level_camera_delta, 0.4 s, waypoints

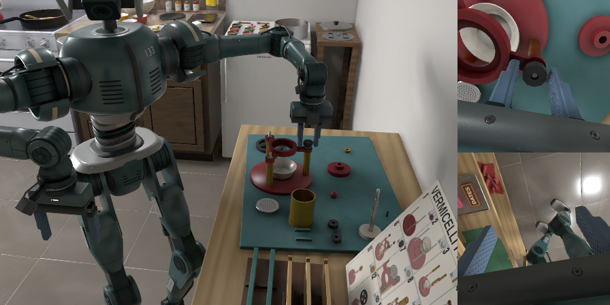R -333 594 690, -1 100 -1, -99 -1 13, 96. L 224 617 1117, 0 100 0, 100 0 1, 35. Base. Camera 1608, -1 50 86, 100 1 0

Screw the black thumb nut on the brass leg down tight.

R500500500 L500501501500399500500 B500500500
